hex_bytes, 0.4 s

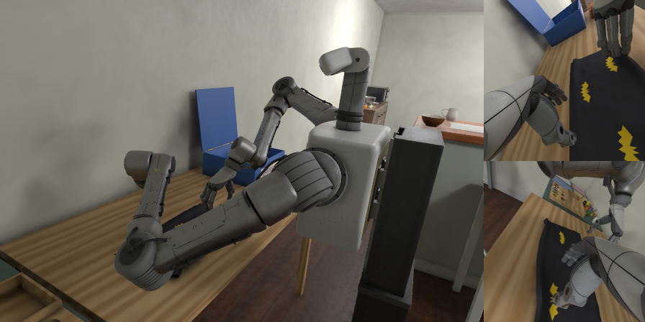R -42 534 1088, 3 100 2, -79 4 -62, 68, tips 12 9 134, 24 93 135, 7 93 135, -11 94 131. L -264 535 1016, 0 100 -5, -5 -5 -100, 69, tips 12 -8 134, 25 -93 135, 7 -93 135, -11 -94 131. Base. Camera 1426, 2 31 95, 100 -7 0

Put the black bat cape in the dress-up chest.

92196A9107BF7EA57857780080080080080080080080080080080080087165190E83B7FFA81574800800800800800800800800800800800800800800800
